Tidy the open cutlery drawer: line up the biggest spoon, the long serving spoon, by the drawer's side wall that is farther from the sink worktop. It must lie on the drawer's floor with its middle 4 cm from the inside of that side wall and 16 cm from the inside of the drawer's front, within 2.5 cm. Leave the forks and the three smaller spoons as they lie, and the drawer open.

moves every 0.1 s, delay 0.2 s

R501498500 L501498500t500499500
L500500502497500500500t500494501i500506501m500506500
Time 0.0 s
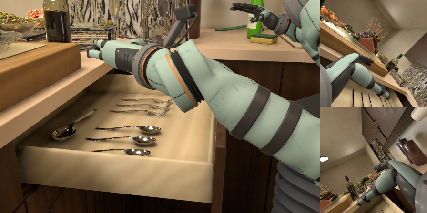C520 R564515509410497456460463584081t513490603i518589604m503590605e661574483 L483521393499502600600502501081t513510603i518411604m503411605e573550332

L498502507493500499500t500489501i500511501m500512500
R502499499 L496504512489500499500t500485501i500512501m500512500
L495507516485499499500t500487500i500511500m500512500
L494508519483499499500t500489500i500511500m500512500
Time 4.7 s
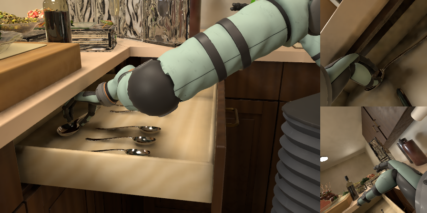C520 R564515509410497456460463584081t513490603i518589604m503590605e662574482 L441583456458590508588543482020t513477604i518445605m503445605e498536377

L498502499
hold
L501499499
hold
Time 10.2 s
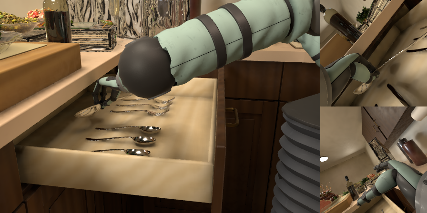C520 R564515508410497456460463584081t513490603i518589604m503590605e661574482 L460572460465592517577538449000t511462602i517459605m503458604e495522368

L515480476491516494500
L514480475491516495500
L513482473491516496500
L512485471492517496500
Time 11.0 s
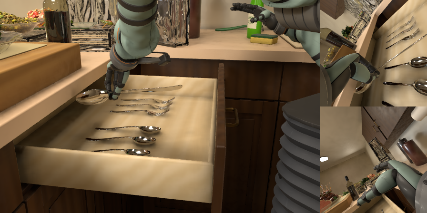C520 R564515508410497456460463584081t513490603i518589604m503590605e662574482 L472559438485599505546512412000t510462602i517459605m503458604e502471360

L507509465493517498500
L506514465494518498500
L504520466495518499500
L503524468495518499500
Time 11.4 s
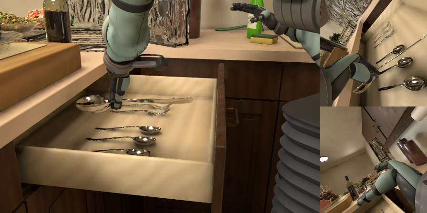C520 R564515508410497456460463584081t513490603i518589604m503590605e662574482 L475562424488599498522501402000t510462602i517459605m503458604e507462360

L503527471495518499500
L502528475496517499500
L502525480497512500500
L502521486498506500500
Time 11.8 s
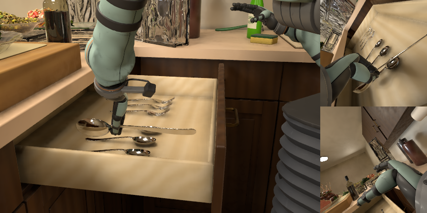C520 R564515508410497456460463584081t513490603i518589604m503590605e662574482 L476573410488599495494494400000t510462602i517459605m503458604e505468358

L501517491
L501513494
L501509496
L501505498
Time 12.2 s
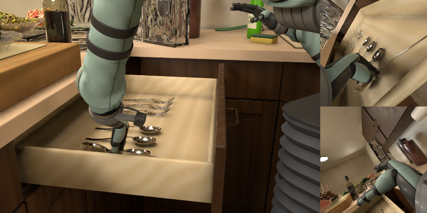C520 R564515508410497456460463584081t513490603i518589604m503590605e662574482 L476583404488599493482491402000t510462602i517459605m503458604e501476357

L502501499i499513494
hold
hold
Lt503489496i498509496m500503499
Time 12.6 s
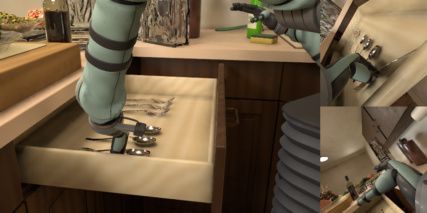C520 R564515508410497456460463584081t513490603i518589604m503590605e662574482 L476587403488599493483491402000t511462602i517459605m503458604e501479357

Lt501496499i499503499m500501500
Lt500501500i500499500m500499500
Lt500501500i500499500m500499500
L501498499500501500500t500501499i500499499m500498499
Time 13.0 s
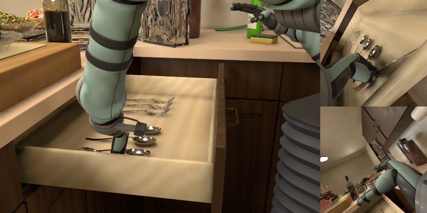C520 R564515508410497456460463584081t513490603i518589604m503590605e662574482 L476587403488599493483491402000t511463603i518459605m503458604e501478357

Lt500501500i500495501m500497500
Lt501505500i500491500m500493500
Lt502513501i501482499m500488501
Lt502514501i500484498
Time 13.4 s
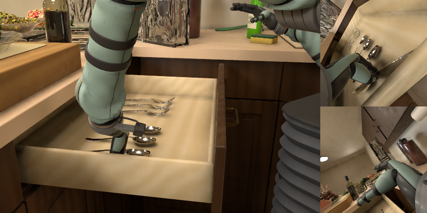C520 R564515508410497456460463584081t513490603i518589604m503590605e662574482 L476587403488599493482491402000t510466603i518459605m503456604e501479357

Li500491500m500493501
Lt501503501
Lt500499500
hold
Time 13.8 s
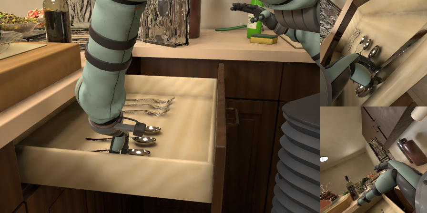C520 R564515508410497456460463584081t513490603i518589604m503590605e662574482 L476587403488599493482491402023t512479604i518442604m503445605e501478357

L501494500t500499500
L501489500501500501500
L503483501
L505476502t500503500i500497500m500497500
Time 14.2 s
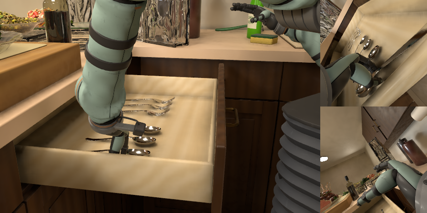C520 R564515508410497456460463584081t513490603i518589604m503590605e662574482 L475586403488599493482491402022t512478604i518443605m503443605e501478357

L507469503501500500500t500506500i500495500m500494500
L510463504502500500500
L512461505505500499500
L512463505507500498500
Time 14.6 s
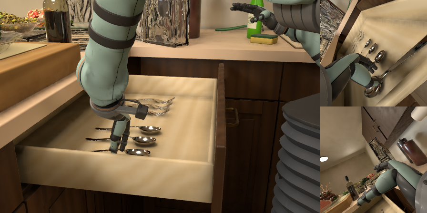C520 R564515508410497456460463584081t513490603i518589604m503590605e662574482 L477576404487599494482492402027t512481604i518440605m503441605e504469358

L511468504506500498500
L509476503504500499500
L505486502
hold
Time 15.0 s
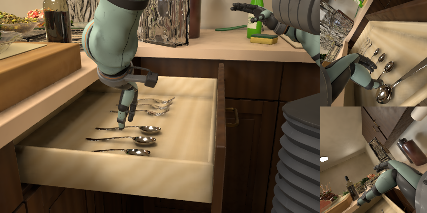C520 R564515508410497456460463584081t513490603i518589604m503590605e662574482 L482561407489599502482500402034t512484604i518438605m503437605e512457358

hold
hold
hold
hold
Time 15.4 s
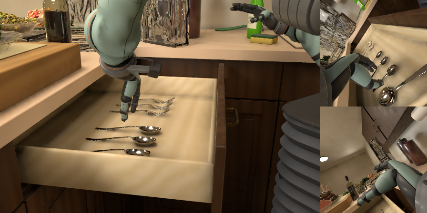C520 R564515508410497456460463584081t513490603i518589604m503590605e662574482 L482558407489599504482502402034t512484604i518438605m503437605e514455358

hold
hold
hold
hold
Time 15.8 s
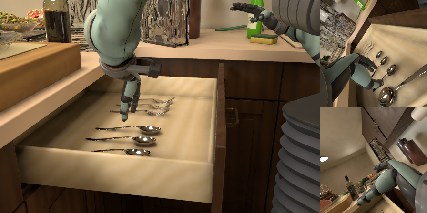C520 R564515508410497456460463584081t513490603i518589604m503590605e662574482 L483558407489599504482502402034t512484604i518438605m503437605e514455358

hold
hold
hold
hold
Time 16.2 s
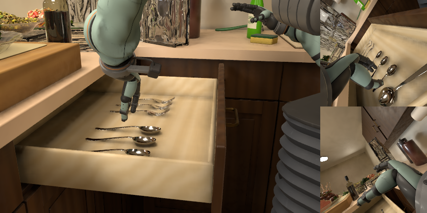C520 R564515508410497456460463584081t513490603i518589604m503590605e662574482 L482558407489599504482502402034t512484604i518438605m503437605e514455358

done
